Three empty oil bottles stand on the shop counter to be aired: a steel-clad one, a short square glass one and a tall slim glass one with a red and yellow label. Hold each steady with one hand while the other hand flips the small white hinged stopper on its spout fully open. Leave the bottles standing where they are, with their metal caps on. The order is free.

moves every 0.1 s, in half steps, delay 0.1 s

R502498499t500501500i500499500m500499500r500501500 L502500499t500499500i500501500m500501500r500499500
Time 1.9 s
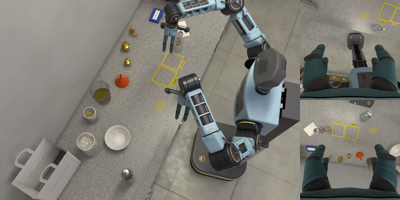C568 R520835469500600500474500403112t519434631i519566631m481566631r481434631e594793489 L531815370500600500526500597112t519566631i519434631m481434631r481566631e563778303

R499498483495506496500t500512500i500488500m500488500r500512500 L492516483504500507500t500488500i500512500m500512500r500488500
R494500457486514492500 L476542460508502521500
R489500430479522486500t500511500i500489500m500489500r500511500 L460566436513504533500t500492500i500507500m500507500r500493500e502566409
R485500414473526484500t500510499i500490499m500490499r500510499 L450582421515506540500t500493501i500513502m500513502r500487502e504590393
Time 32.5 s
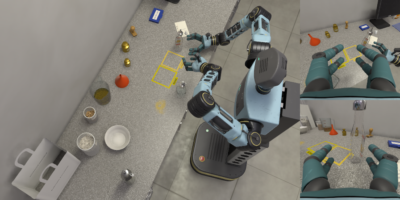C568 R559919512401511491491499600085t519450631i519551631m481551631r481449631e647844509 L546870458447553566576495565029t519523631i519477631m481477631r481523632e548799363

R499512354 L483518428485464487500
R493512352500496494500 L485520431485466487500
R494512350 L487522436485466487500
R494514350502496494500 L488524440485468487500
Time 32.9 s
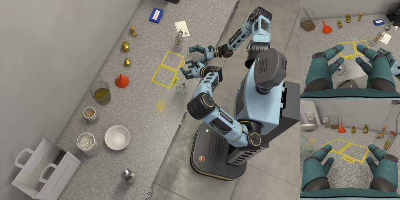C568 R560921489401514490490500600085t519450631i519551631m481551631r481449631e649847508 L543873446441563550561495579029t519523631i519477631m481477631r481523632e547798360

R493514352502496494500 L492530450487470488500
R493512354500496494500 L493532460488474490500
R493512354500496494500e509576457 L495534474490478491500
R492512356e506580450 L498532485492482493500
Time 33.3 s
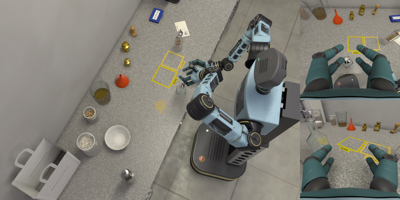C568 R559924465402517490489499599085t519450631i519551631m481551631r481449631e651857503 L541878437438570535547498588029t519523631i519477631m481477631r481523632e547799360

R493512367501496496500 L500524492495486494500
R493510381499496496500 L501516496497490497500
R497506418499498496500 L501508496
R498502456
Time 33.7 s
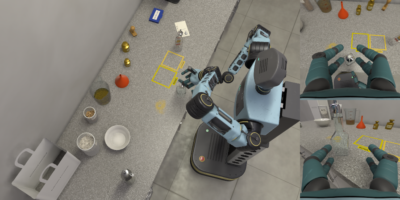C568 R557926443403520489488499599085t519450631i519551631m481551631r481449631e653870495 L541883435438574526538500592029t519523631i519477631m481477631r481523632e547801363

hold
R502500494
hold
hold
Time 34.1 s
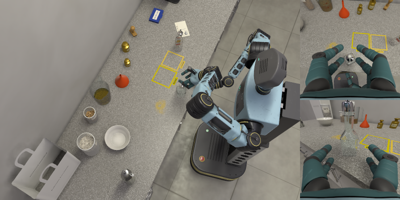C568 R557926438403521488488500599085t519450631i519551631m481551631r481449631e653873492 L540884435438574525538500593029t519523631i519477631m481477631r481523632e547802363

hold
hold
R501500496
hold
hold
R501498496
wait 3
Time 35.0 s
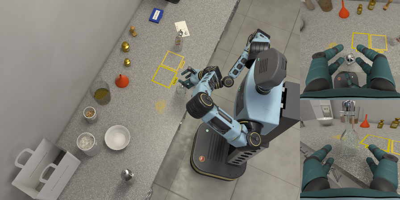C568 R557927437403521488488500599085t519450631i519551631m481551631r481449631e653873492 L540884435438574525538500593029t519523631i519477631m481477631r481523632e547802363

R474502495t500504500i500495500m500496500r500505500 L503500497
R448506491
R426508489m500496500 L503502497
R422508488t500504500i500495500m500496500r500505500 L501504496
R436504490t500504500i500495500m500496500r500505500 L501506496
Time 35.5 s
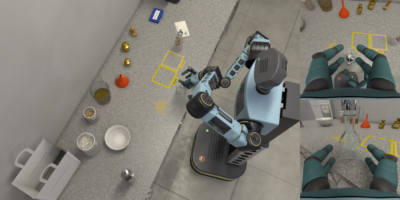C568 R551928437403521488488500599078t519453631i519547631m481548631r481453631e650877489 L541884435438574525538500593029t519523631i519477631m481477631r481523632e547802363

R457502491t500504500i500495500m500495500r500505500 L503506497
R478500496t500504500i500495500m500495500r500505500 L505506497
Rt500504500i500495500m500495500r500505500 L505504497
Rt500504500i500495500m500495500r500505500 L505504497
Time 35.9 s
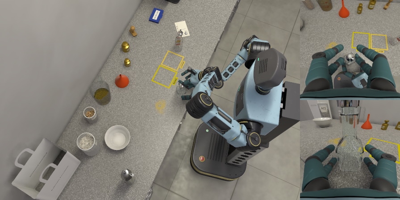C568 R542928435403521488488500599068t519457631i519542631m481543631r481458631e646881486 L541885435438574525538500593029t519523631i519477631m481477631r481523632e547802364

R501498498t500504500i500495500m500495500r500505500 L503504497
Rt500504500i500495500m500495500r500505500
Rt500505500i500495500m500495500r500505500
Rt500505500i500495500m500495500r500505500
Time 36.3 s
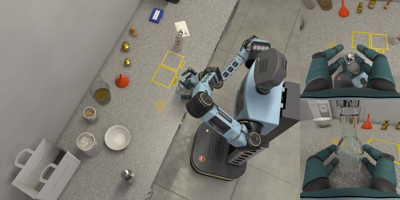C568 R541928435403521488488500599058t519462631i519537631m481538631r481463631e646881486 L541886435438574525538500593029t519523631i519477631m481477631r481523632e547803364

Rt500505500i500495500m500495500r500505500
Rt500502500i500500499m500495500r500500499
Rt500506499i500491499m500491499r500509499
Rt500517495i500474493m500475493r500526493
Rt500527491i500460485m500461485r500540485
Rt500528490i500457482m500458482r500542482 L496508499t500495500i500506500m500505500r500494500
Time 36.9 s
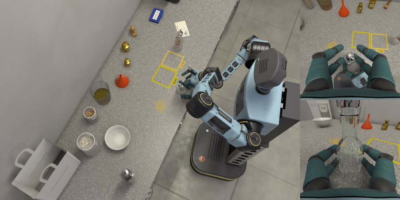C568 R541928435403521488488500599050t519467631i519533631m481533631r481467631e646881486 L541886435438574525538500593029t519523631i519477631m481477631r481523632e547803364

Rt500527491 L489520503
Rm500458482 L484534506t500495500i500506500m500505500r500494500
Rr500540483 L484542506t500495500i500506500m500505500r500494500
Rt500526492 L489542503t500495500i500506500m500505500r500494500
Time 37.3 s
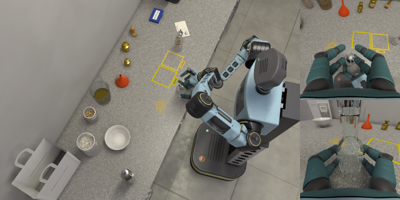C568 R541928435403521488488500599048t519469630i519533631m481533631r481469631e646881486 L539888435438574525538500593020t519518631i519482631m481481631r481518632e547805365

L494532498t500495500i500506500m500505500r500494500
L499520498t500495500i500506500m500505500r500499500
Lt500495500i500506500m500505500
Lt500495500i500506500m500505500
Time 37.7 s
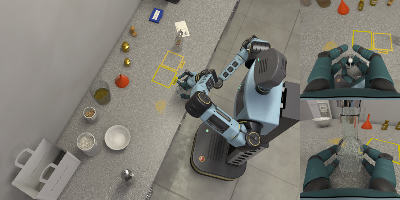C568 R541928435403521488488500599048t519469630i519533631m481533631r481469631e646881486 L538894436438574525538500593008t519512631i519489631m481487631r481513632e546808367

Lt500495500i500506500m500505500r500500499
L502498499t500495500m500505500
Lt500494497i500509495m500509496r500488496
L502496499t500492496i500513493m500513494r500484494
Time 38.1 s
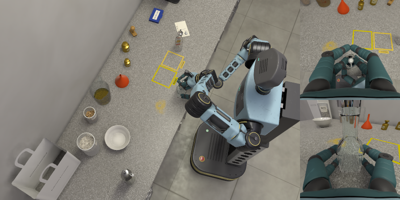C568 R541928435403521488488500599048t519469630i519533631m481533631r481468631e646881486 L538895436438574525538500593000t519507632i519494632m481491632r481515631e546809367

Lt500499498i500504497m500504497r500493498
L501492496t500499499
L501488496m500504498
L501484496i500504498
L503480497i500503498
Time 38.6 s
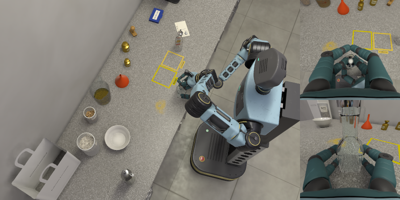C568 R541928435403521488488500599048t519469630i519533631m481533631r481469631e646881486 L538894436438574525538500593000t519507631i519494631m481490631r481513631e546808366

L503476497
R501500498 L503472497
L506472495
L508474494
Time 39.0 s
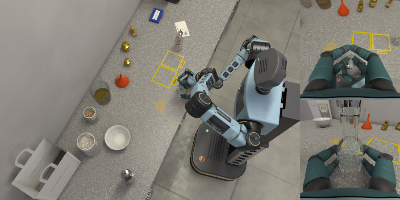C568 R541928435403521488488500599048t519469630i519533631m481533631r481469631e646881486 L538890436438574525538500593000t519507631i519494630m481491631r481512631e546806365

R501500498500500500500 L517476490i500504499
L527482487
L534490485
L534496485i500505498
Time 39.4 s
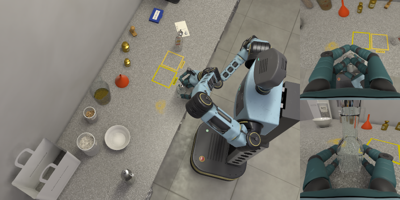C568 R541928435403521488488500599048t519469630i519533631m481533631r481468631e646881486 L541887435438574525538500593000t519507631i519494631m481494630r481509630e547804364

L531502486
L526506489
L519508491i500504498
hold
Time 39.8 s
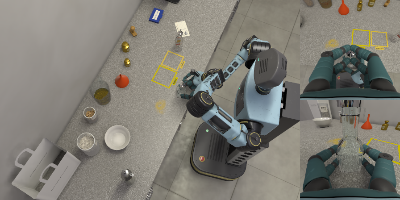C568 R541928435403521488488500599048t519469630i519533631m481533631r481468631e646881486 L545887433438574525538500593000t519507631i519494631m481494630r481509630e547803365

L503494497
L494474500
L484450504
L477428506
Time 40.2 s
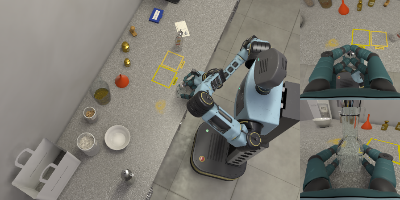C568 R541928435403521488488500599048t519469630i519533631m481533631r481468631e646881486 L545886433438574525538500593000t519507631i519494630m481494630r481508630e548803365

L479432506
L487454502
hold
hold
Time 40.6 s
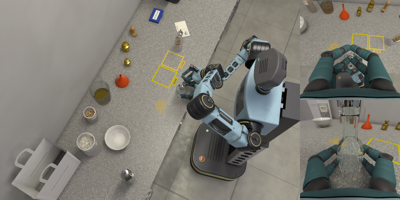C568 R541928435403521488488500599048t519469630i519533631m481533631r481469631e646881486 L542876434438574525538500593000t519507631i519494630m481494630r481508630e547798361

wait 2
Rt500513497i500477494m500477494r500522494 L503496497t500500499i500501499m500499500r500499500
Rt500499500i500499500m500499500r500499500 L506496495t500507500i500493500m500493501r500506501
Rt500498500i500502500m500502500r500498500 L508492494t500514500i500485500m500486501r500512501
Rt500496500i500504500m500504500r500496500 L512490493t500515501i500483501m500484501r500514501
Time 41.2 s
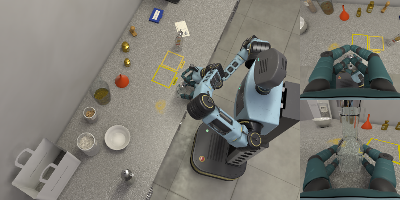C568 R541928435403521488488500599049t519468630i519533631m481534631r481468631e646881486 L542875434438574525538500593000t519509630i519493630m481492630r481509630e547798360

Rt500490500i500510500m500510500r500490500 L517484490
R505498497t500486500i500514500m500514500r500486500 L522482490
R513496500t500490501i500510500m500509500r500490501 L524480488t500501500i500498500
R525494501i500504500 L524478488i500499500m500499500
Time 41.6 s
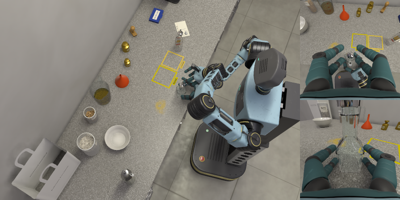C568 R541928435403521488488500599067t519458630i519542631m481542631r481459631e646881486 L545873433438574525538500593029t519523631i519478631m481478631r481522631e548797360

R553492505r500499500 L522482488
R579488507t500501500 L517484490
R590486507 L513488491
R579488507e526458531 L510490495
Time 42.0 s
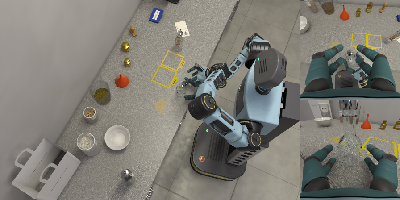C568 R548927436403521488488500599077t519453631i519546631m481546631r481454631e650878488 L548870432438574525538500593030t519523631i519477631m481477631r481523631e548795359

R551492503
hold
hold
hold
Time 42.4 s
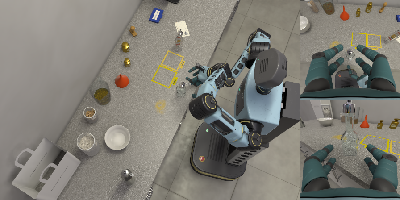C568 R558926438403521488488500599076t519454631i519546631m481546631r481454631e653872492 L549869432438574525538500593030t519523631i519477631m481477631r481523631e549794359

hold
hold
R502498499
hold
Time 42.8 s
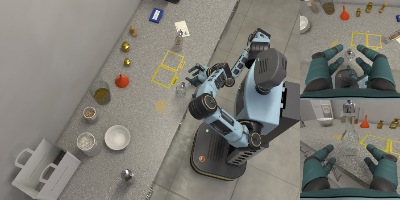C568 R558926437403521488488500599076t519454631i519546631m481546631r481454631e653872492 L549869432438574525538500593030t519523631i519477631m481477631r481523631e549794359

L501500496
hold
hold
hold
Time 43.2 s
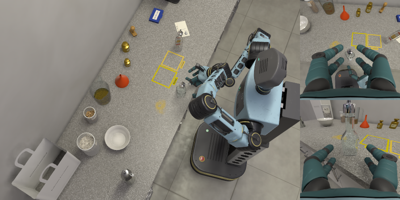C568 R559926438403521488488500599076t519454631i519546631m481546631r481454631e653872492 L549869432438574525538500593030t519523631i519477631m481477631r481523631e549794359

done
